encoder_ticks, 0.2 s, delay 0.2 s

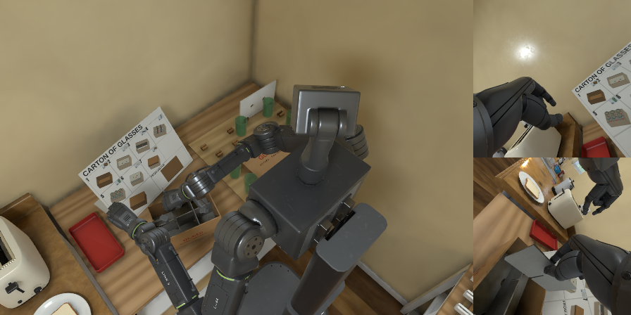R joints 57 -3 -89 90 24 -61 29, 415 223 1058, 27 -2 -96, 39 92 9, 0, tips 13 35 104, 14 44 106, 6 38 53, -9 36 47, -18 35 43. L joints -22 31 16 129 -2 -33 37, 473 378 1157, 69 14 -71, -69 -15 -71, 9, tips 13 -24 104, 13 -55 105, 6 -37 62, -9 -34 56, -18 -33 50. Torso joints 933. Base. Camera -174 449 2173, 44 -40 -81, -67 -74 0
2696,2009,1032,3070,2320,1359,2380,0,13,35,104,14,44,106,6,38,53,-9,36,47,-18,35,43,1792,2397,2233,3521,2021,1670,2466,9,13,-24,104,13,-55,105,6,-37,62,-9,-34,56,-18,-33,50,933,0,0,2048

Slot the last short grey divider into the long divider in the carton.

2662,2021,1009,3061,2251,1399,2404,0,17,52,96,17,26,97,6,38,53,-9,36,46,-18,35,43,1792,2397,2232,3521,2021,1670,2466,9,13,-24,104,13,-55,105,5,-37,63,-9,-33,56,-18,-33,49,933,0,0,2048
